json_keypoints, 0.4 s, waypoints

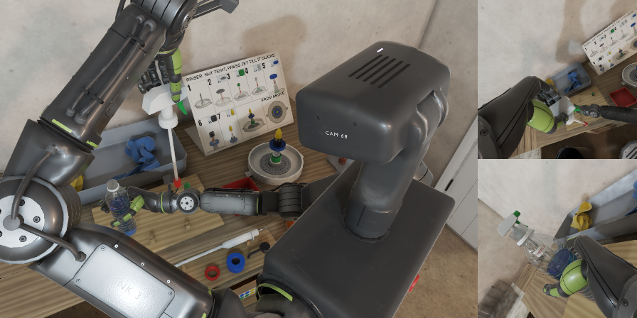R 618 138 927, 18 97 -14, 98 -19 0, 63, tips 15 6 125, 21 86 126, 4 82 126, -12 82 121, -27 87 110. L 418 25 1351, 0 -6 -100, -96 28 -2, 22, tips 18 -27 124, 22 -65 126, 4 -63 125, -12 -61 121, -27 -60 109. Base. Camera -39 350 1694, 48 -55 -68, -75 -67 1
{"right": {"points": [595.9, 21.3, 943.3, 577.2, 145.8, 927.0, 659.0, 130.3, 926.8], "thumb": [15.1, 6.0, 124.9], "index": [20.8, 86.3, 125.8], "middle": [4.0, 82.2, 125.7], "ring": [-12.2, 81.8, 121.4], "little": [-26.6, 86.5, 110.0]}, "left": {"points": [417.8, 31.8, 1470.5, 397.8, 30.4, 1350.4, 437.7, 18.7, 1351.1], "thumb": [18.3, -27.2, 123.9], "index": [21.5, -64.6, 125.8], "middle": [4.1, -63.1, 124.8], "ring": [-12.0, -61.2, 120.8], "little": [-27.4, -59.6, 108.7]}, "base": [0.0, 0.0, 0.000]}

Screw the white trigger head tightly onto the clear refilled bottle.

{"right": {"points": [595.9, 21.4, 943.3, 582.0, 145.0, 926.6, 654.0, 131.4, 926.7], "thumb": [15.1, 9.9, 124.9], "index": [20.8, 80.8, 125.8], "middle": [4.0, 73.1, 125.7], "ring": [-12.1, 73.8, 121.4], "little": [-27.5, 90.5, 109.2]}, "left": {"points": [417.7, 32.1, 1470.7, 404.9, 28.6, 1350.7, 430.6, 21.1, 1351.1], "thumb": [18.7, -58.3, 111.9], "index": [20.5, -44.4, 118.4], "middle": [4.0, -54.9, 121.6], "ring": [-11.6, -56.6, 119.1], "little": [-26.8, -60.0, 109.0]}, "base": [0.3, 0.4, 0.000]}
